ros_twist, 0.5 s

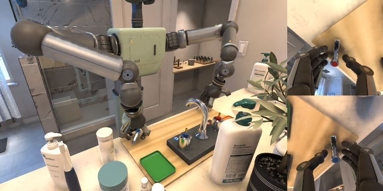R 396 -219 38, -24 19 -95, -79 -61 8, 37, tips 0 -29 145, 23 26 146, 0 26 146, -23 28 147. L 395 236 40, -25 -18 -95, 77 -63 -9, 38, tips 0 29 144, 23 -28 146, 0 -27 147, -23 -28 147. Base. Camera 863 -468 467, -77 48 -41, 53 85 -1

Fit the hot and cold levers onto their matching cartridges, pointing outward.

right_twist: {linear: {x: -0.001, y: 0.000, z: 0.000}, angular: {x: 0.00, y: 0.00, z: 0.00}}
right_gripper: {position: 0.027}
right_thumb: {thumb_x: 0.000, thumb_y: 0.010, thumb_z: -0.002}
right_index: {index_x: 0.000, index_y: -0.009, index_z: 0.000}
right_middle: {middle_x: 0.000, middle_y: -0.009, middle_z: 0.000}
right_ring: {ring_x: 0.000, ring_y: -0.010, ring_z: 0.000}
left_twist: {linear: {x: -0.001, y: 0.000, z: -0.002}, angular: {x: 0.00, y: 0.00, z: 0.00}}
left_gripper: {position: 0.029}
left_thumb: {thumb_x: 0.000, thumb_y: -0.007, thumb_z: -0.001}
left_index: {index_x: 0.000, index_y: 0.003, index_z: 0.000}
left_middle: {middle_x: 0.000, middle_y: 0.005, middle_z: -0.001}
left_ring: {ring_x: 0.000, ring_y: 0.009, ring_z: 0.000}
cmd_vel: {linear: {x: 0.000, y: 0.000}, angular: {z: 0.000}}
